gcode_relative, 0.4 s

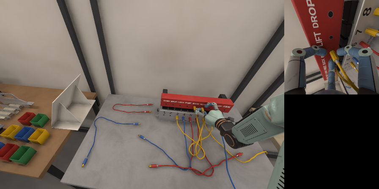R 577 -76 1034, 91 22 -34, -41 50 -77, 29, tips 0 -22 132, 20 11 132, -19 11 132. Base. Camera 53 222 1565, 75 11 -66, 14 -99 0

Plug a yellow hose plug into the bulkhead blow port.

G91 G1 X-22.6 Y6.0 Z-6.0 A0.0 B0.0 C0.0 S16.9
M100 (thumb) 0.0 8.2 0.2
M100 (index) -6.2 -3.3 0.0
M100 (middle) 6.4 -2.6 0.6
